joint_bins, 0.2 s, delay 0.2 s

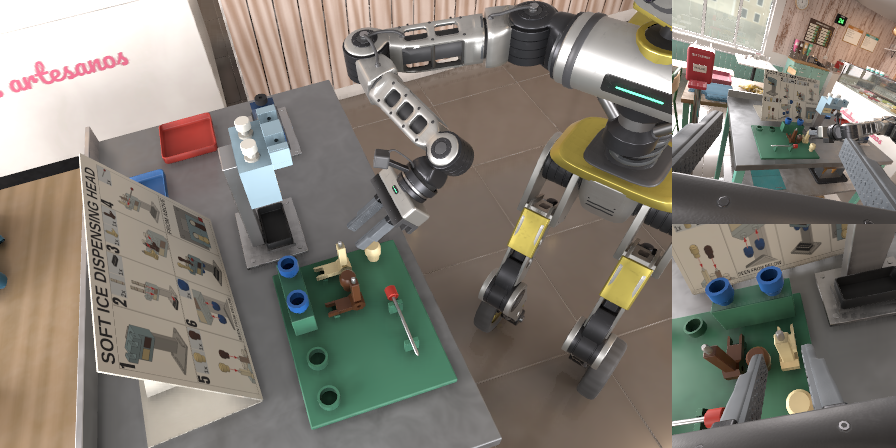R joints 85 53 -92 124 -148 97 99, 499 -269 102, 68 -40 -61, -51 -86 1, 34. L joints 32 54 41 112 -63 88 -8, 349 338 396, 59 -80 -7, -80 -60 8, 110. Torso joints 394. Camera 895 130 833, -41 -48 -78, -66 75 -11

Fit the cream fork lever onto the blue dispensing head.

128 128 128 128 128 128 128 78 128 128 128 128 128 128 128 255 128
